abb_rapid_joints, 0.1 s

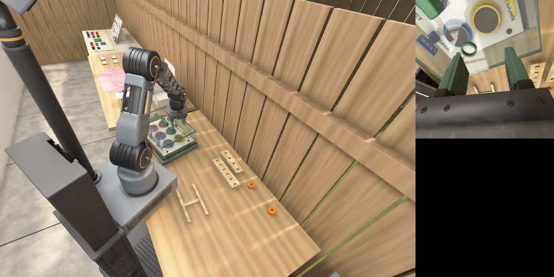R joints -19 23 117 0 40 -42, 438 130 994, 0 0 -100, 87 -49 0, 54. Torso joints 577. Base. Camera -200 -493 1691, 62 40 -67, 59 -80 6
MoveAbsJ [-19.0,22.9,116.8,0.2,40.3,-41.6], vmax, fine, tool0;
g_MoveTo 53.9;
Set_torso [576.7];
Set_base [0.0,0.0,0.0];

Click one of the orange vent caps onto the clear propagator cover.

MoveAbsJ [-10.2,23.3,119.7,0.2,37.0,-40.5], vmax, fine, tool0;
Set_base [0.1,0.0,0.0];
